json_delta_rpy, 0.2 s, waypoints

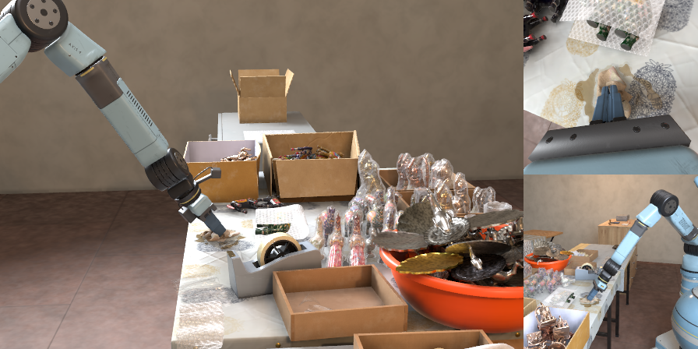R 278 761 761, 18 57 -80, 95 -30 0, 2. Camera 1402 -333 1306, -64 72 -25, 75 66 -1

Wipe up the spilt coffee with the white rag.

{"arm": {"position": {"x": 13.6, "y": 2.5, "z": -5.1}, "rotation": {"roll": -0.3, "pitch": 0.0, "yaw": 0.0}, "grip": 0.05}}
